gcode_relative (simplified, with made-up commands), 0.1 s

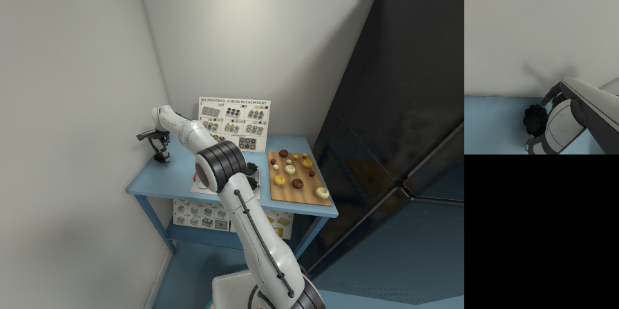R 749 410 900, -1 0 -100, 81 59 -1, 63, tips 21 8 177, 22 123 178, 9 62 105, -15 58 94, -30 56 84. Base. Head -10 39. Camera 26 143 1441, 76 -14 -63, -17 -98 0

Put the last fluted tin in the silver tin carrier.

G91 G1 X-0.1 Y0.4 Z-4.9 A0.0 B0.0 C0.0 S48.1
M100 (thumb) 0.0 4.3 0.0
M100 (index) 0.0 -4.6 0.0
